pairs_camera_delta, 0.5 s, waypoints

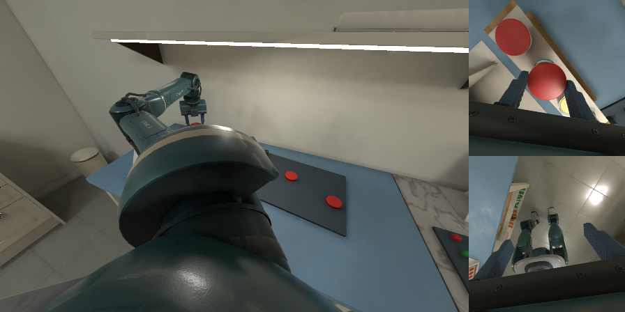R 321 216 -3, 0 78 63, 25 61 -75, 110. L -190 -153 766, -8 66 75, 96 -15 24, 57. Base. Head 75 39. Camera 571, 0 -78 -62

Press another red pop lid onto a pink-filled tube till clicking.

R: position x=+0 y=+0 z=+0 | L: position x=-2 y=+13 z=+8 rotation rx=-0.4 ry=+0.3 rz=-0.3 grip=-8 | base forward=+0 left=+0 turn_left=+0.0 | head pan=-0.2 tilt=+0.0
